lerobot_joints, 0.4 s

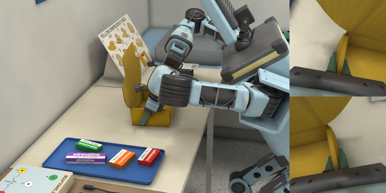R joints 145 32 -114 120 -108 70 -87, 518 -119 873, 46 1 -89, -1 -100 -1, 10. L joints 143 31 -112 118 -107 70 -89, 525 111 872, 45 0 -89, 0 -100 1, 10. Torso joints 318. Base. Camera 223 1590 1690, 17 -89 -42, -98 -17 -4
{"right_j1.pos": 144.7, "right_j2.pos": 32.2, "right_j3.pos": -113.7, "right_j4.pos": 120.3, "right_j5.pos": -108.3, "right_j6.pos": 69.5, "right_j7.pos": -86.9, "right_grip.pos": 9, "left_j1.pos": 143.3, "left_j2.pos": 30.9, "left_j3.pos": -112.1, "left_j4.pos": 117.9, "left_j5.pos": -107.4, "left_j6.pos": 70.3, "left_j7.pos": -88.6, "left_grip.pos": 9, "t1.pos": 318.2, "forward.pos": 0.0, "left.pos": 0.0, "turn_left.pos": 0.0}

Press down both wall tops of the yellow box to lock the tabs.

{"right_j1.pos": 142.3, "right_j2.pos": 31.6, "right_j3.pos": -115.7, "right_j4.pos": 119.7, "right_j5.pos": -112.2, "right_j6.pos": 68.3, "right_j7.pos": -85.5, "right_grip.pos": 8, "left_j1.pos": 141.0, "left_j2.pos": 31.2, "left_j3.pos": -114.2, "left_j4.pos": 118.2, "left_j5.pos": -111.9, "left_j6.pos": 68.4, "left_j7.pos": -87.2, "left_grip.pos": 8, "t1.pos": 316.7, "forward.pos": -0.1, "left.pos": 0.1, "turn_left.pos": 0.0}
